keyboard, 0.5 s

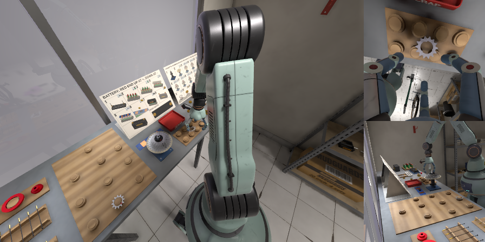R 88 594 496, 1 100 -1, 87 -1 50, 84, tips 0 -56 147, 41 24 147, -40 23 147. Base. Camera 673, 0 74 67, 100 0 0

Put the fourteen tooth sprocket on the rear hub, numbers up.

> d2 f1 s2 i6 e33 j13 x40 thumb 0 17 0 index -15 -8 0 middle 15 -8 0
